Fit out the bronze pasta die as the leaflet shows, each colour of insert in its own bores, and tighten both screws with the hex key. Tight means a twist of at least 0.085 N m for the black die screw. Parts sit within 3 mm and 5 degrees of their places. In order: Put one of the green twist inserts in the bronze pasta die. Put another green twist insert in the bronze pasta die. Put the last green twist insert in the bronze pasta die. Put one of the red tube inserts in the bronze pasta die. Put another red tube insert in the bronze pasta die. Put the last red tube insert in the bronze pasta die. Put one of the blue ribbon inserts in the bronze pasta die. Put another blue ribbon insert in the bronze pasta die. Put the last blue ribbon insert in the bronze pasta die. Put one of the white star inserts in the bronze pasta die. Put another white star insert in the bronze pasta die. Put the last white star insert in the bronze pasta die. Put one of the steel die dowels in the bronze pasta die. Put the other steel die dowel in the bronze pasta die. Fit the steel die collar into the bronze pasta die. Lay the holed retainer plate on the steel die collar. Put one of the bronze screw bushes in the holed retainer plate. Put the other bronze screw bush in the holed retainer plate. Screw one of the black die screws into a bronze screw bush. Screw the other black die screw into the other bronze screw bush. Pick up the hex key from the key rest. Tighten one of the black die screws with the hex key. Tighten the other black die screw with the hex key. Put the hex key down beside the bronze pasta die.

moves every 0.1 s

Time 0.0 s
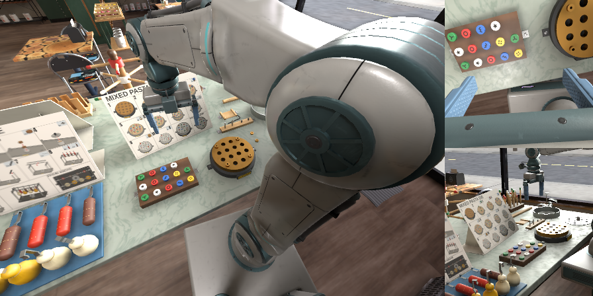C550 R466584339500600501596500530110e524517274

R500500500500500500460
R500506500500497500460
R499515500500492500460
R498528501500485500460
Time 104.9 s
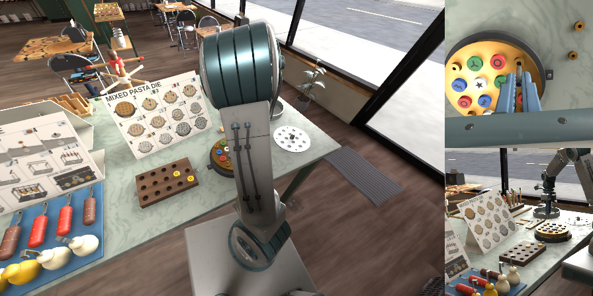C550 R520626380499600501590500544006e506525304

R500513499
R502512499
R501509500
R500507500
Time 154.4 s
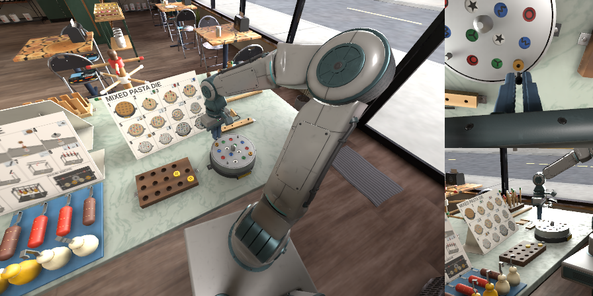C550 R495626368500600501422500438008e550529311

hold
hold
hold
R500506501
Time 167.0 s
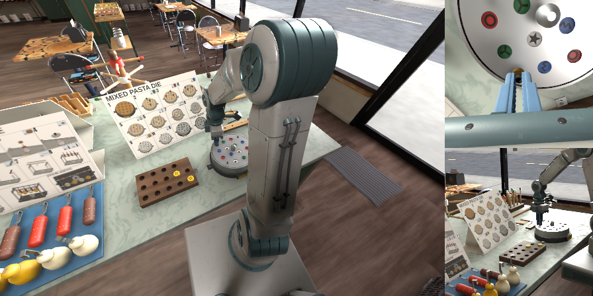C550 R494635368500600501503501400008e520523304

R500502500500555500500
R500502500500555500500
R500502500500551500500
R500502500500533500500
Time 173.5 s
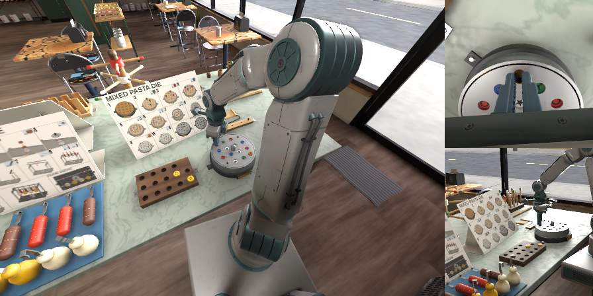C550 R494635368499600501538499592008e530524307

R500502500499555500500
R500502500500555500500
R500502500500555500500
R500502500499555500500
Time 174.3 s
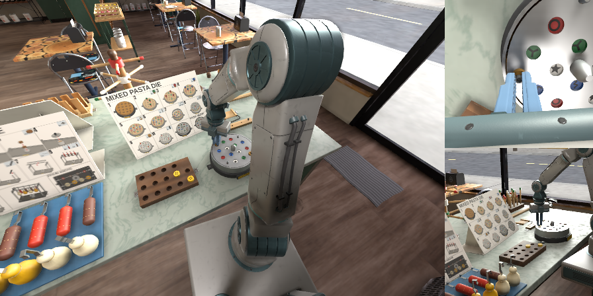C550 R494635368500600501588501452008e523523305

R500502500500555500500
R500502500500555500500
R500502500500555500500
R500502500500555500500
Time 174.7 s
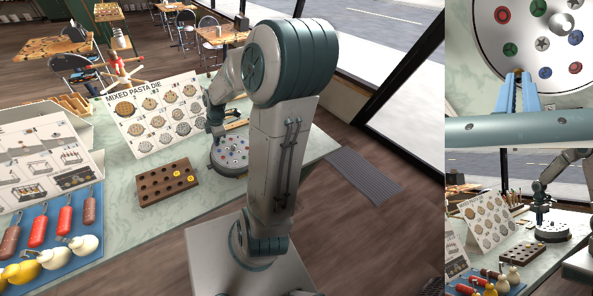C550 R494635368500600501524501403008e521523304

R500502501500555500500
R500502500500555500500
R500502500500555500500
R500502500500551500500
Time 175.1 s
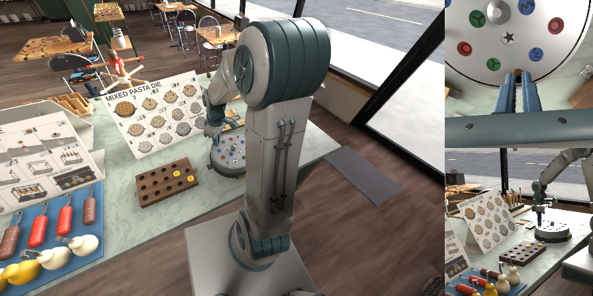C550 R494635368500600501444501417008e518522303

R500502500500532500500
R500502500500512500511
hold
R500501501500497500500
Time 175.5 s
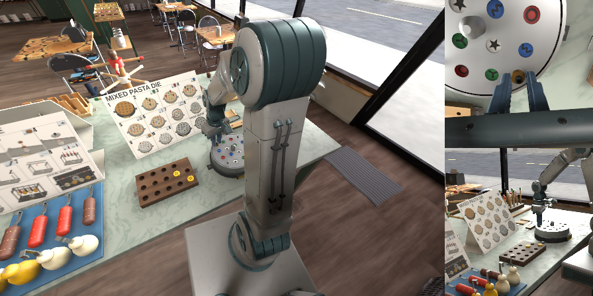C550 R494636368500600501422501438019e517522302

R500500500500478500500
R500500500500458500500
R500500500500450500500e508500504
R500500500500449500500
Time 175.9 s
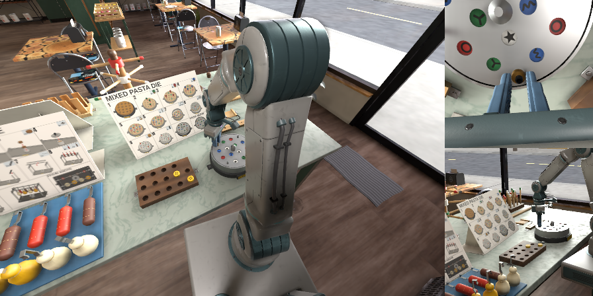C550 R494636368500600501463501407019e519523303

R501500500500448500500
R500500500500448500500
R500500500500448500500
R500500500500448500500
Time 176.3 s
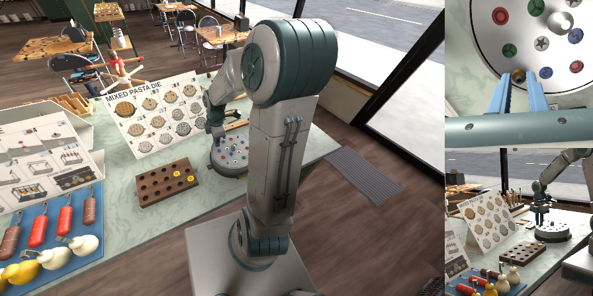C550 R494636368500600501540501408019e521523304

R500500500500449500500
R500500500500449500500
R500500500500448500500
R500500500500448500500
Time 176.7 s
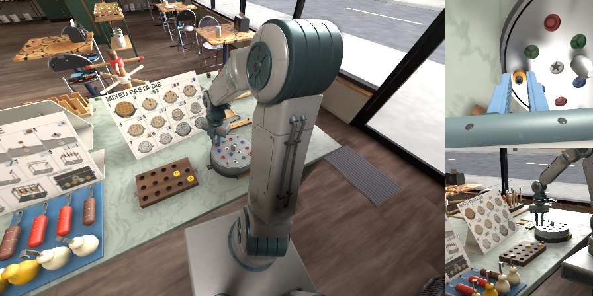C550 R494636368500600501593501463019e523523305

R500500500501448500500
R500500500501448500500e509501503
R500500500500449500500
R501500501500449500500
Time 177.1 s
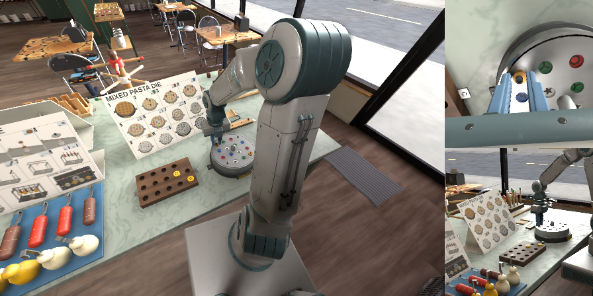C550 R494636368499600501592500539019e527523306

R500500500500448500500
R500499499500448500500
R500500500501449500500
R500500500501449500500
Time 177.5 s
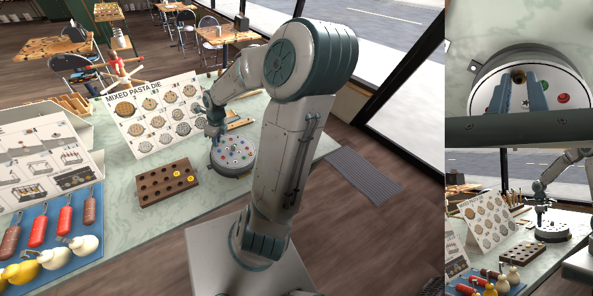C550 R494636368499600501537499593019e530524308

R500500500500448500500e513504506
R500500500500448499500
R500500500501449500500
R500500500501449500500
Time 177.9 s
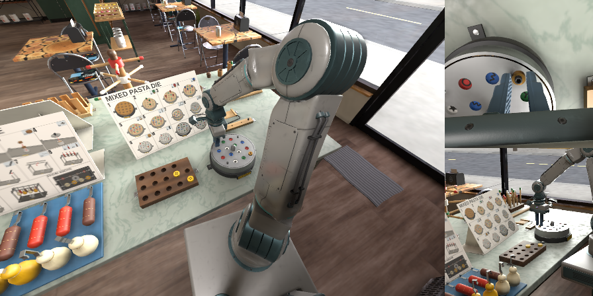C550 R494636368500600501461499592019e535525310

R501500500500448500500
R500500500500448500500e519507509
R500500500500449500500
R500500500500449500500
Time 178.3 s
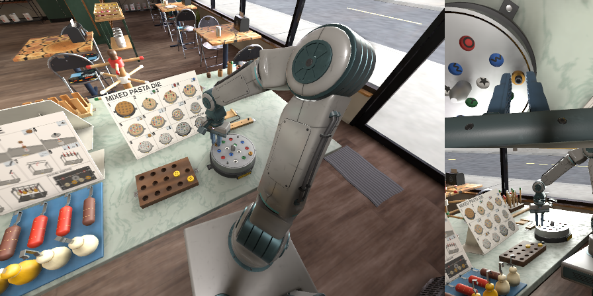C550 R494636368500600501407499537019e543528313

R500500500500448500500
R500500500501448500500
R500500500501449500500
R500500500500452500500
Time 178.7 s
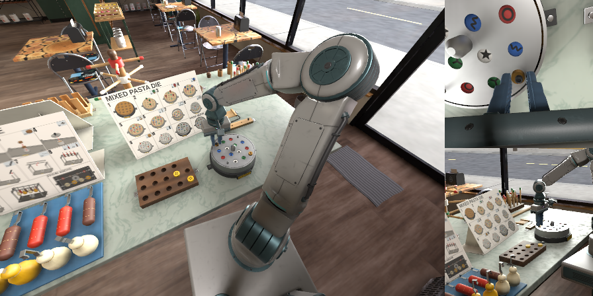C550 R494636368500600501408500460019e552533318

R500500500500470500500
R500500500500490500500
hold
hold
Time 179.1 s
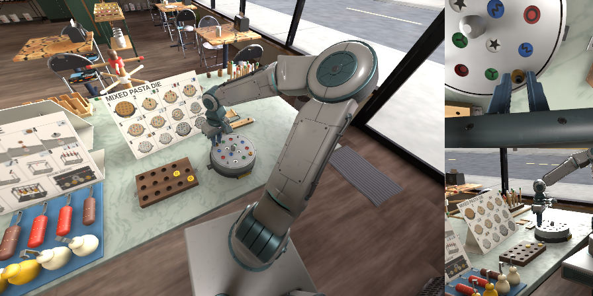C550 R494636368500600501422500437019e556535320

hold
R500499500500500500481
hold
hold
hold
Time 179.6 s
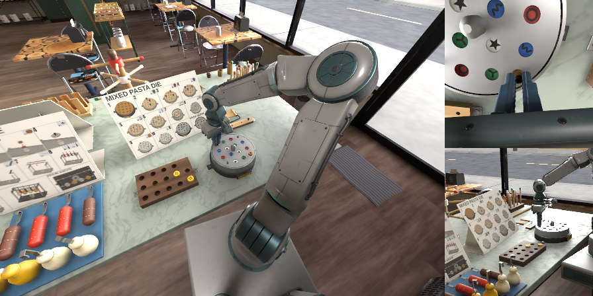C550 R494636368500600501422500437008e556535320

R500500500500504500500
R500500500500522500500
R500500500500542500500
R500500500500551500500
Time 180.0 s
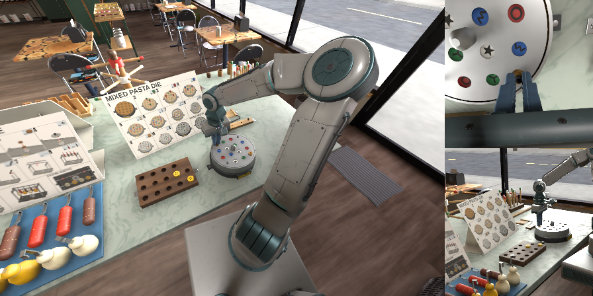C550 R494636368500600501406500466008e551532318

R500500500500553500500
R500500500500553500500
R500500500499553500500
R500500500499553500500
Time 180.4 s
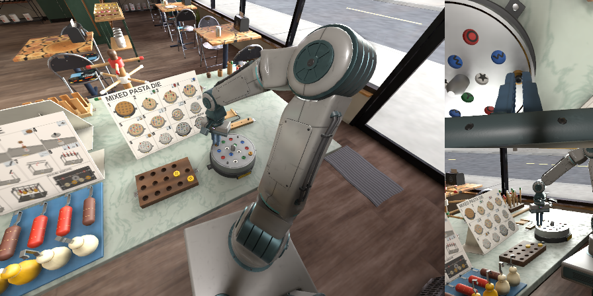C550 R494636368499600501410499545008e541527313

R500500500500552500500
R500500500500552499500
R500500500500553500500
R499500500500553500500
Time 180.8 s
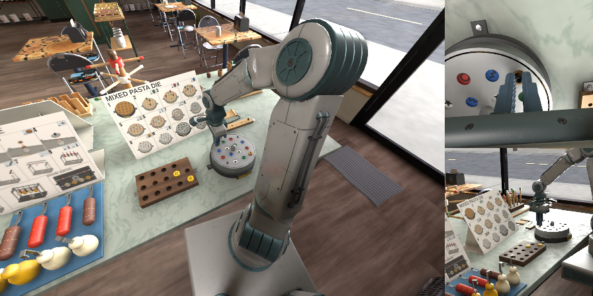C550 R494636368500600501470499595008e534525309

R499500501499552500500e491498498
R499500501499552500500
R499500501500553500500
R499500501500553500500
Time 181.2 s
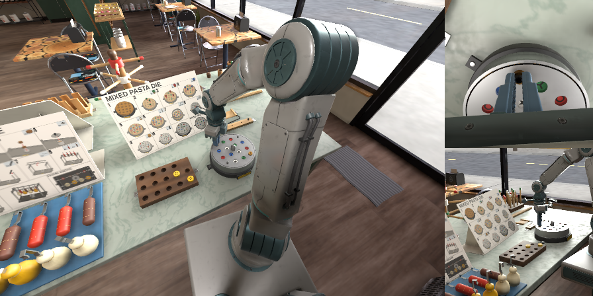C550 R494636368500600501547499588008e529524308

R500500501500553500500
R500500501500552500500
R500500501500552500500
R500501501500553500500
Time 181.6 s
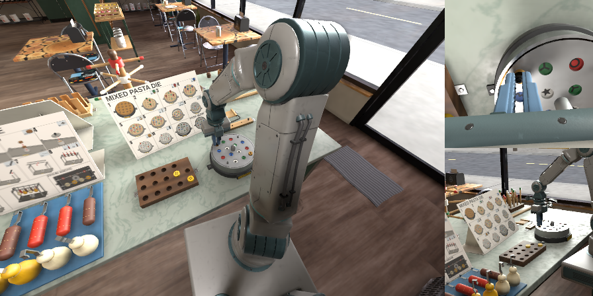C550 R494636368500600500596500527008e525523306

R500501501500553500500
R500501501500553500500e497499499
R500501501500553500500
R500501501500552500500
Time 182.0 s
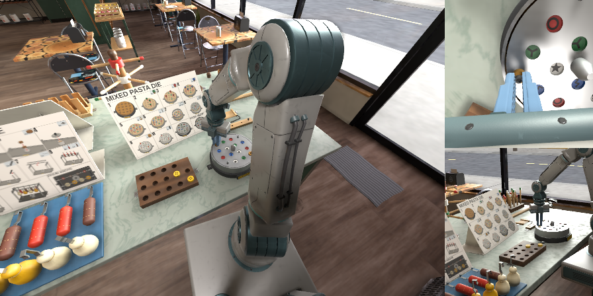C550 R494636368500600500586501449008e523523305

R500501501500552500500
R500501501500553500500
R500501501500550500500
R500501501500531500500
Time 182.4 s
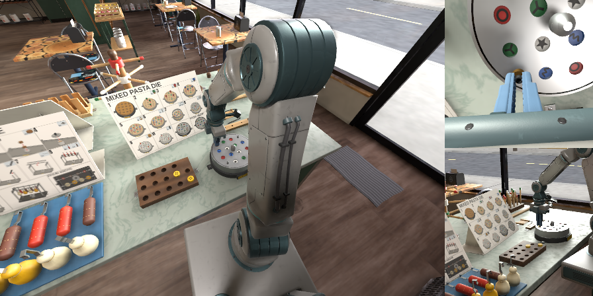C550 R494636368499600501525501403008e520523304

R500501501500512500511
hold
hold
hold
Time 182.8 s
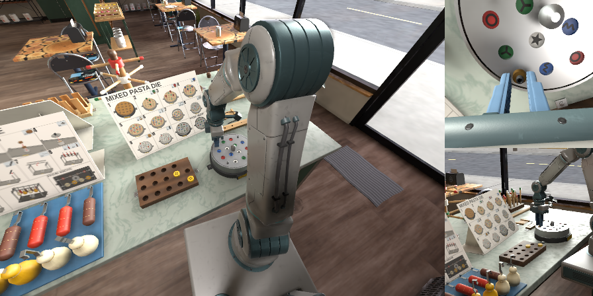C550 R494636369499600501515501401019e520523304

R500498500
R500489500
R500481499
R501486499
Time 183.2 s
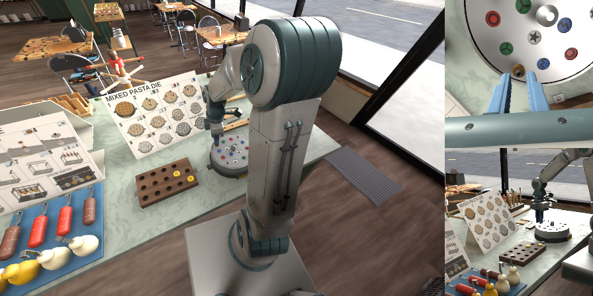C550 R494631368499600501515501401019e520522302

hold
R500500501
hold
R501500501500499500503
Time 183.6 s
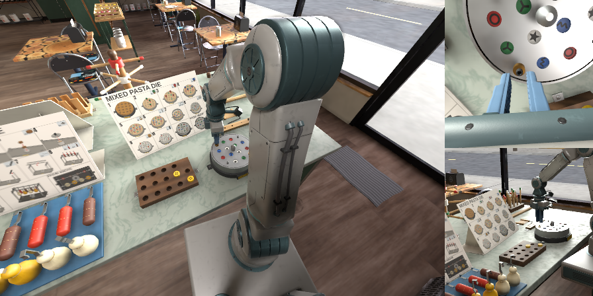C550 R494630368499600501515501401020e520522301

R506501507500495500500
R512502516500490500500
R521504528500482500500
R529505539500475500500
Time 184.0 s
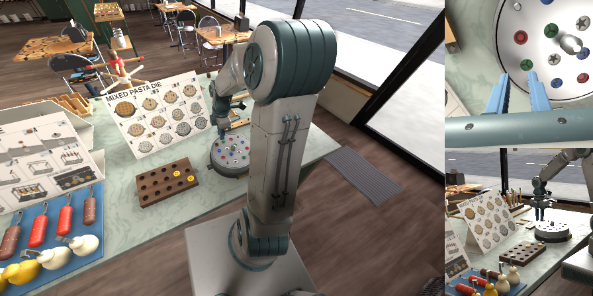C550 R501632378499600500536501407022e522523306

R532506544500472500500e516514533
R533506544500471500500
R534506544501471500500
R533506544501471500500
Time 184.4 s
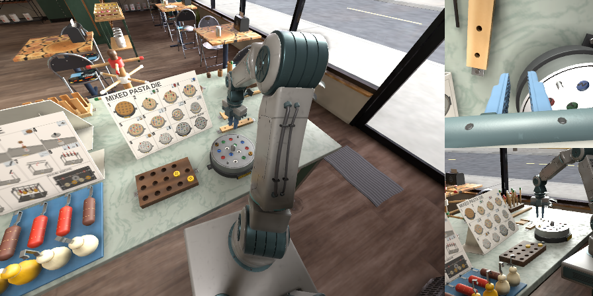C550 R516634397499600500572501430022e529530321

R533506544500471500500
R533506544500470500500
R533505544501470500500
R532505543501471500500
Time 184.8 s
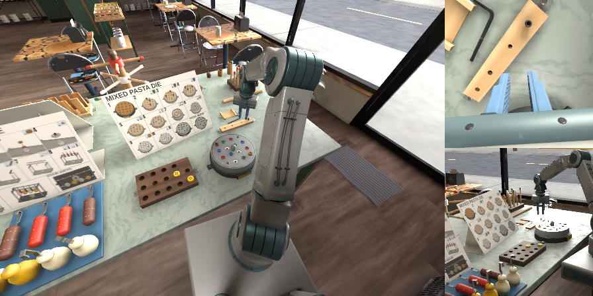C550 R531636416500600500595500469022e538541335

R528507537500475500500
R522509528500480500500
R512512517501488500500
R505515507
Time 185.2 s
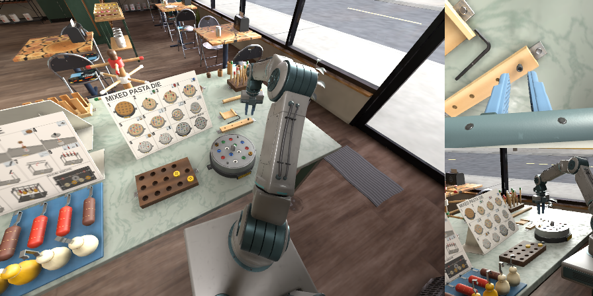C550 R539641427500600500600500493022e544552344

R501511502
hold
hold
hold
R500505499
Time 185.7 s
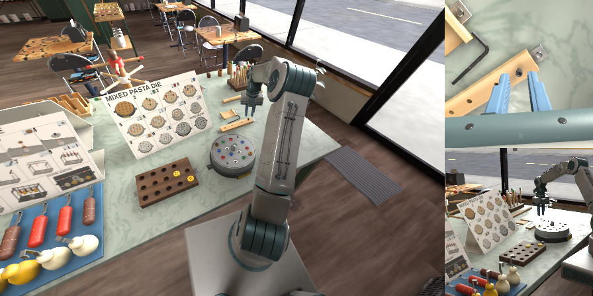C550 R539643427500600500600500493022e544553345

R500511499e504504502
R500513499
R500512499
R499508499
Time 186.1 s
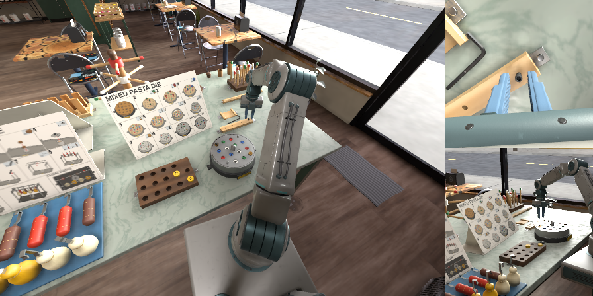C550 R539648427500600500600500493022e545555346

R500504500500500500478
hold
R500501500
hold
R500499499
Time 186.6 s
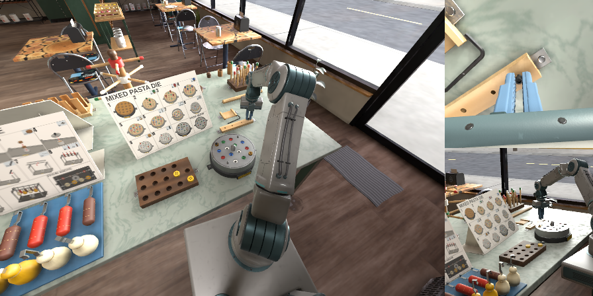C550 R539649427500600500600500493008e545555347

R500492498500496500500
R499484497500491500500
R499482494500488500500
R500486490500485500500
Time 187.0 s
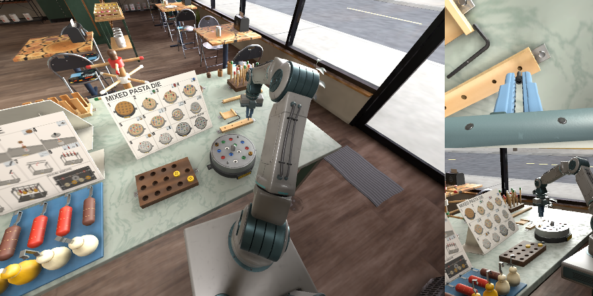C550 R539643425500600500600500504008e546552344

R499488483500477500500
R497489475500469500500
R497489467500464500500
R497489463499460500500
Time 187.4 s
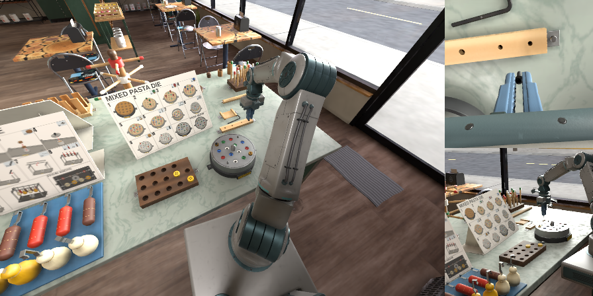C550 R538639415500600500589500546008e549544335

R496489461499458500500e512479470
R496489461500458500500
R497489461500458501500
R496489461499458501500
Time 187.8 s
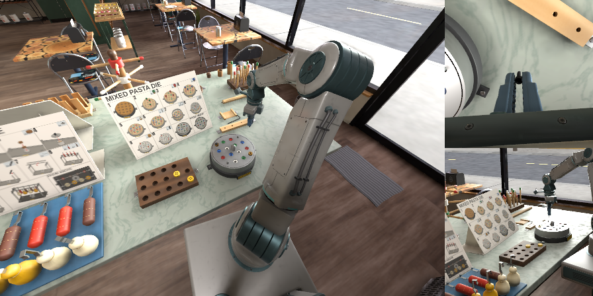C550 R536634398500600501543499590008e553535321

R496489462499458500500
R496489462500458500500
R496489461500458500500e500485465
R497489461500457500500
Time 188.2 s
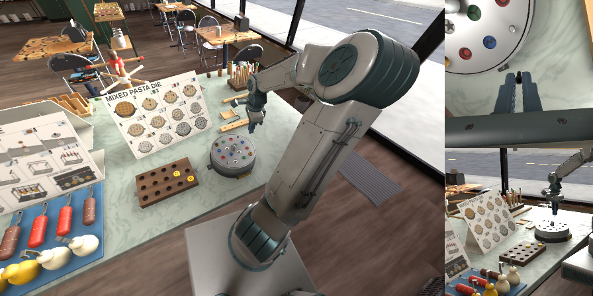C550 R534629381501600501481500598008e553527306

R497489461499457500500
R496489462499459501500
R496491466500463501500
R497491470500467500500e468487467
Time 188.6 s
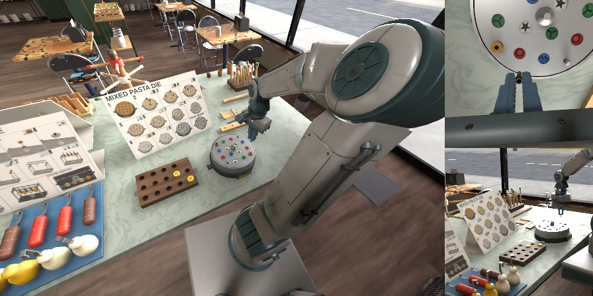C550 R533625364501600501428500569008e546521290

R498493476500472500500
R498497482499478500500e486496481
R500502489500487500500e506500491
R501507494500495501500e508501499
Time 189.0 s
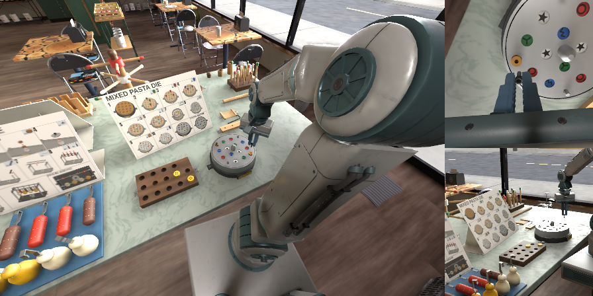C550 R532624356501600501409501542008e539519281

R499508497e503500503
Re501501502
R500501500500500500500
hold
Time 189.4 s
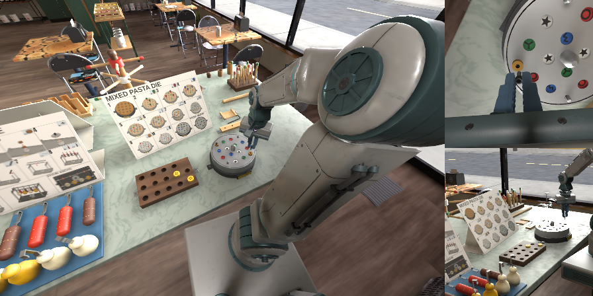C550 R532626355500600501409500541008e540519282

hold
R501503500
R501509499e505501505
R501512499e510502507
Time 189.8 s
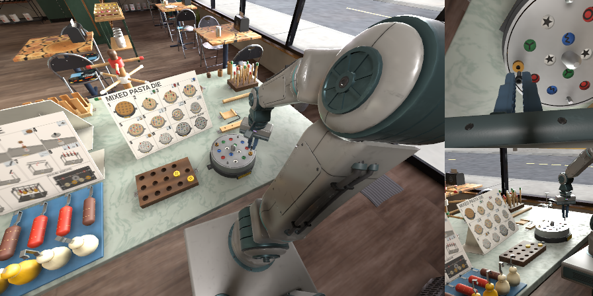C550 R532628355500600501409500541008e541519283

R501512500e513503508
R501510500e511503507
R500507500e507502505
R500504500
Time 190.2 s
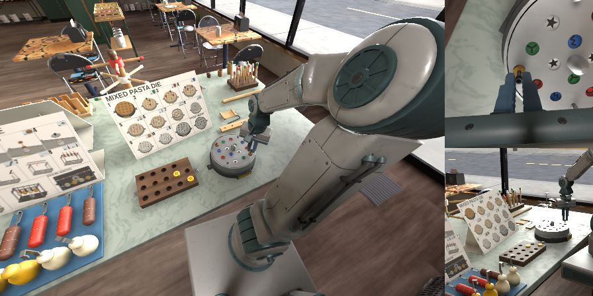C550 R532632355500600501409500541008e545520286

hold
hold
hold
R500503499
R500505499
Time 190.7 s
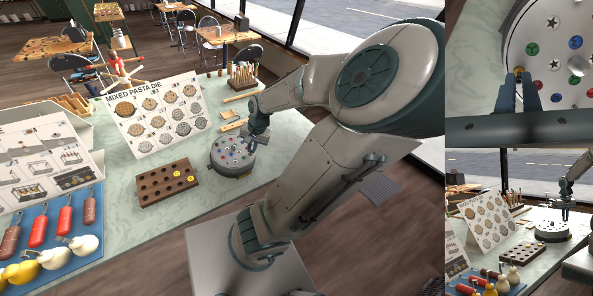C550 R532633355500600501409500541008e546521287

R500506500
R500505500
R500503500
hold
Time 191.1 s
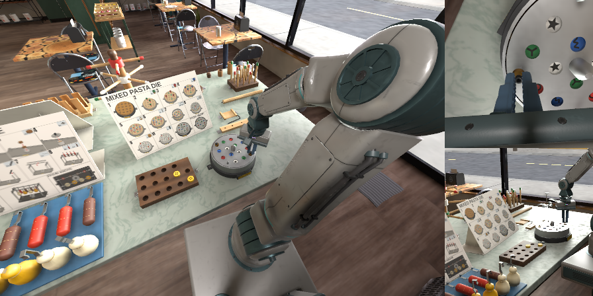C550 R532635355500600501409500541008e548521288

hold
Re494499500
Re484497500
Re479496500
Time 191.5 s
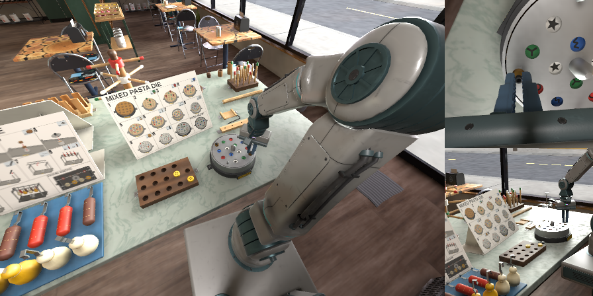C550 R532635355500600501409500541008e544520288

Re480497501
Re483498501
R501502499e485499501
Re487499501
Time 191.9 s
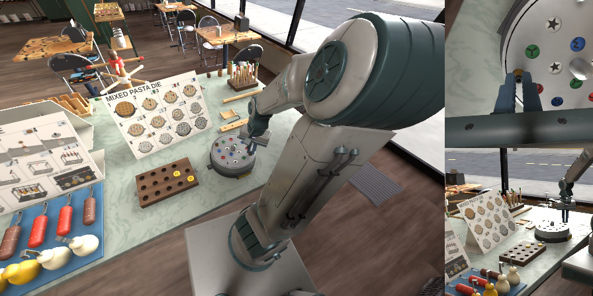C550 R532635355500600501409499541008e537519288

hold
Re492500501
hold
Re493500502
